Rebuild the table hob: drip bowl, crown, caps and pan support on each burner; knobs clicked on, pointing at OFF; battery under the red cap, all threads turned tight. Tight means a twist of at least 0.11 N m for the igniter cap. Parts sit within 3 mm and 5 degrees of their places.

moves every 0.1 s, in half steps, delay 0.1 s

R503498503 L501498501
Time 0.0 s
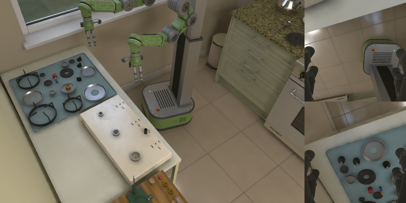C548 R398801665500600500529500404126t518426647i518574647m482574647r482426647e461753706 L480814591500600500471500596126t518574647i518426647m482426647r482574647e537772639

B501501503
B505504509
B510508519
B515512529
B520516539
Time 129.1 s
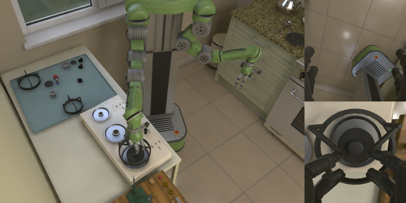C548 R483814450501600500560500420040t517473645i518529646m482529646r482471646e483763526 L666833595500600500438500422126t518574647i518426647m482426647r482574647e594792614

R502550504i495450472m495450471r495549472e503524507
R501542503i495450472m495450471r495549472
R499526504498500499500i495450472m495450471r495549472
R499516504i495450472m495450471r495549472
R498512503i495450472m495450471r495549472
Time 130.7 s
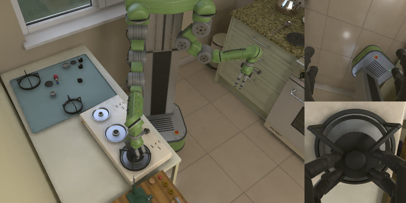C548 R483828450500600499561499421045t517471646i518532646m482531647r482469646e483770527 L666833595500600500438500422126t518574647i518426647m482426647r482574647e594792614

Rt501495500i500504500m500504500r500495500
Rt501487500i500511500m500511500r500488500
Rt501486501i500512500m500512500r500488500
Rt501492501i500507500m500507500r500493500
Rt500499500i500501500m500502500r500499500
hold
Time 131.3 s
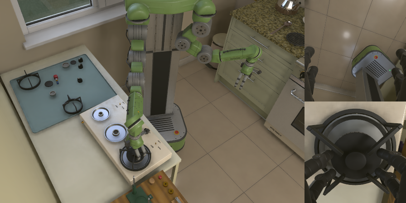C548 R483828450500600499561499421071t518456647i518543646m482543647r482457646e483771528 L666833595500600500438500422126t518574647i518426647m482426647r482574647e594792614

R499494502m500499500
R499478502
R499462502
R499448504
R499446504
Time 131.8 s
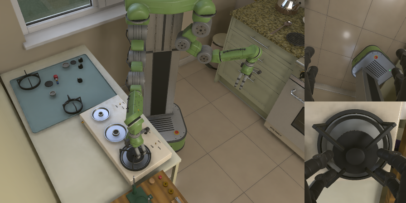C548 R483823450500600499561499421068t518458646i518542647m482542647r482458646e483769527 L666833595500600500438500422126t518574647i518426647m482426647r482574647e594792614

R501464503
R499486502
hold
hold
B499500499
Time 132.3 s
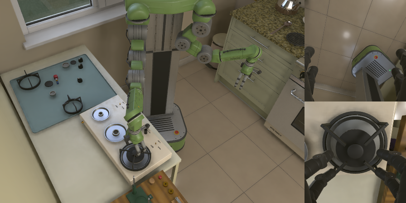C548 R483817450500600499561499421068t518458646i518542647m482542647r482458646e483765527 L666833595500600500438500422126t518574647i518426647m482426647r482574647e594792614

B495495490
R499498504 B486485474
B475475456
B467468443
B464465437
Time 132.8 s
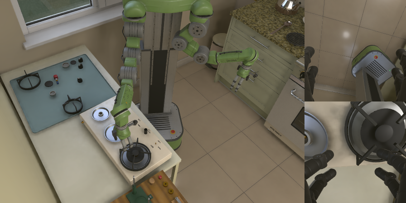C548 R460817460499600500554500416068t518458646i518542647m482542647r482458646e470765535 L655834588499600501431500428126t518574647i518426647m482426647r482574647e586792615

B465466439
B470471447
B479479462
B490490480
hold
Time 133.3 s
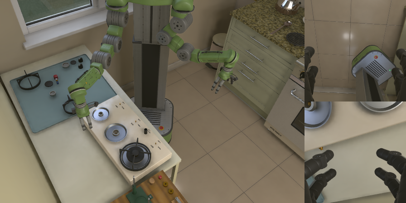C548 R410817491501600499537498407068t518458646i518542647m482542647r482458646e434765563 L626832581501600500419501442126t518574647i518426647m482426647r482574647e565792617

hold
hold
hold
hold
hold
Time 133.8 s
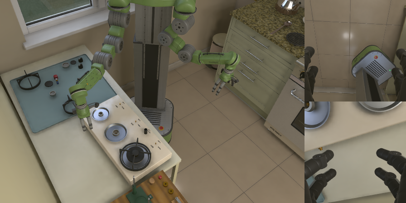C548 R412817490500600500537500407068t518458646i518542647m482542647r482458646e433765564 L628833579500600501419500442126t518574647i518426647m482426647r482574647e564792617

hold
hold
hold
hold
R485504539t500504500i500496500m500496500r500504500
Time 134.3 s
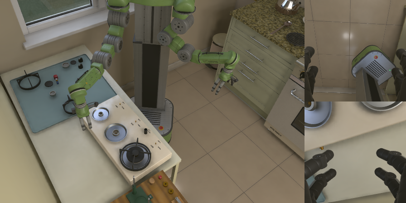C548 R411817490500600499537499407068t518458646i518542647m482542647r482458646e433765564 L627833579500600500419500442126t518574647i518426647m482426647r482574647e564792617

R467510578500498500500t500505500i500495500m500495500r500505500
R459516602500496500500t500505500i500495500m500495500r500505500
R457514608t500501500i500498500m500498500r500502500
R457518608503496499500t500509499i500486498m500486498r500514498
R458518606503496499500t500502500i500498500m500498500r500502500
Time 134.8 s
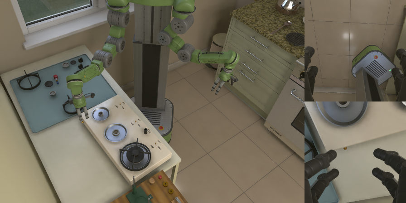C548 R403820511500600498539498408058t518463646i518537647m482537647r482463646e432776579 L627833579500600500419500442126t518574647i518426647m482426647r482574647e564792618

R458518606502496501500t500508499i500489498m500489498r500510498
R457518608502496501500t500497501i500504501m500505501r500495501
R457518610i500504501r500496501
R457516610503496499500m500506501e506508570 Le500502500
R457516608503496499500e507504566 Le500504500
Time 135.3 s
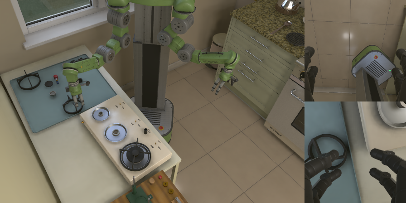C548 R392825539500600498542498409052t518465647i518533647m482534647r482466646e432784600 L627833579500600500419500442126t518574647i518426647m482426647r482574647e564792617

R455518607502496501500
R455520607502496501500
R458518606502496501500
R458518606502496501500e508516545
R457518608502496501500e507520541
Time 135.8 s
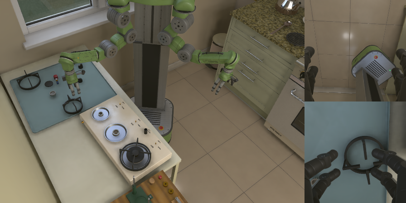C548 R380830567500600498545498411054t518465647i518535647m482535647r482465647e435787617 L627833579500600500419500442126t518574647i518426647m482426647r482574647e564792617

R457516608503496499500e505516535
R457516608502494501500
R455516607
R458518606502496501500
R457518608502496501500
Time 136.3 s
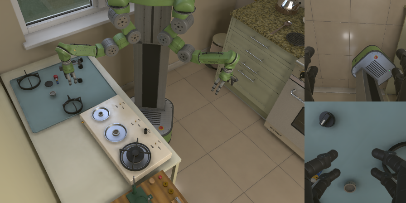C548 R369834595500600499549499413054t518465647i518535647m482535647r482465647e436790626 L627833579500600500419500442126t518574647i518426647m482426647r482574647e564793617

R458518606502496501500
R456516605502496501500
R456516605502496501500
R458518606502496501500
R458518606502496501500
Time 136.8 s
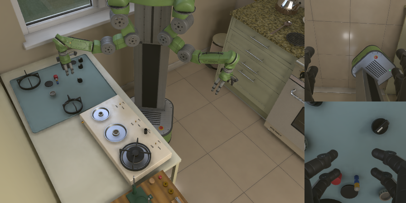C548 R357839623500600499552499415054t518465647i518535647m482535647r482465647e432791632 L627833579500600500419500442126t518574647i518426647m482426647r482574647e564793617

R458516606502496501500
R459516604
R462514595501498503500
R468512578501498503500
R481506544
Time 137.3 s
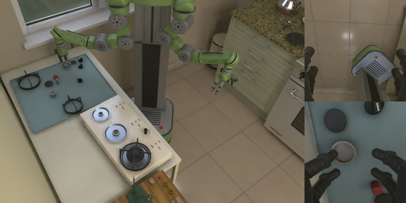C548 R347843649500600499555499416054t518465647i518535647m482535647r482465647e423791639 L627833579500600500419500442126t518574647i518426647m482426647r482574647e564793617

hold
R502498501502500501500
hold
R500502500
R500524500e503504499
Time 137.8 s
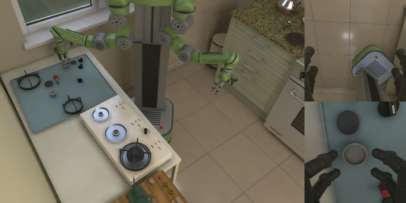C548 R345844653500600500555500417054t518465647i518535647m482535647r482465647e420791641 L627833579500600500419500442126t518574647i518426647m482426647r482574647e564793617

R500544500
R500548500
R500538500
R500520500
hold
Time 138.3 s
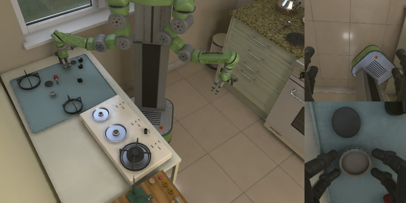C548 R345854653501600500555499417054t518465647i518535647m482535647r482465647e420794641 L627833579500600500419500442126t518574647i518426647m482426647r482574647e564792617

hold
hold
Rt500503500i500497500m500497500r500503500
Rt500509500i500491500m500492500r500508500
Rt500503500i500498500m500498500r500502500
Rt500505499i500492499m500492499r500508499
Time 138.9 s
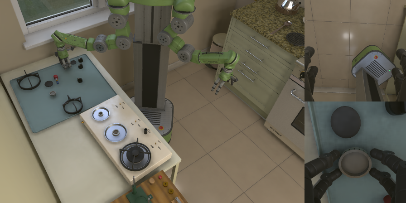C548 R345854653500600500555500417044t518470647i518530647m482531647r482469647e421794641 L627833579500600500419500442126t518574647i518426647m482426647r482574647e564792617

Rt500509498i500486497m500486497r500514497
Rt500513497i500481495m500481495r500519495
hold
hold
R503478499m500485496
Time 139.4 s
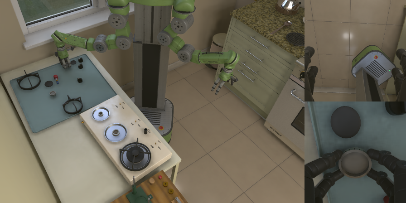C548 R345854653500600500555500417037t518473646i518526646m482526646r482473646e421794641 L627833579500600500419500442126t518574647i518426647m482426647r482574647e564792617

R504456493
R515448467
R530456436
R542466413
R546476401
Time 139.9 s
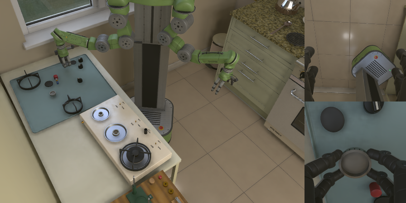C548 R349844644499600500555500417037t518473646i518526646m482526646r482473646e424792638 L627833580500600500419500442126t518574647i518426647m482426647r482574647e564792617

R547482398
R547482398
R547482398
R547482398
R549482398e522494484
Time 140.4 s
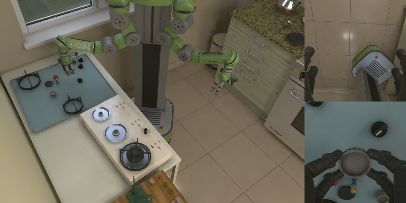C548 R361839617499600500555501417037t518473646i518526646m482526646r482473646e435792632 L627833579500600500419500442126t518574647i518426647m482426647r482574647e564793617

R549482398e516492482
R546484400e510494482
R546484400
R548482400
R551484399
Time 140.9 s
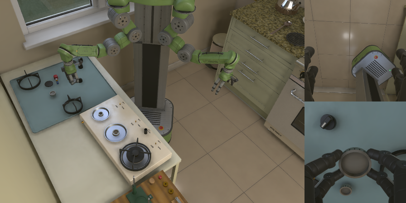C548 R374834590500600501555501417037t518473646i518526646m482526646r482473646e439791627 L627833579500600500419500442126t518574647i518426647m482426647r482574647e564792617

R555488405
R563490407
R568490411
R571490414
R572492417
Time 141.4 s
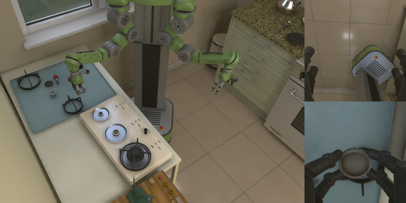C548 R390831564500600500555501417037t518473646i518526646m482526646r482473646e439791620 L627833579500600500419500442126t518574647i518426647m482426647r482574647e564792617

R573492415
R573492415
R572490417
R572490417
R573492415
